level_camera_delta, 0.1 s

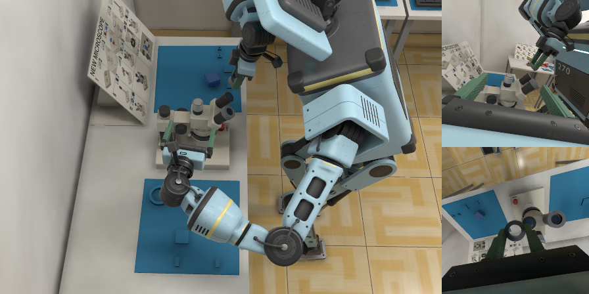R 54 1289 1087, -27 96 4, -3 3 -100, 39. L -72 1278 897, 18 8 98, 98 0 -19, 110. Base. Camera 1585, 1 84 55, 100 -1 0

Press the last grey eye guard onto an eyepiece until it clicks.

R506505471499500506490 L500500500500500500500 B500500500
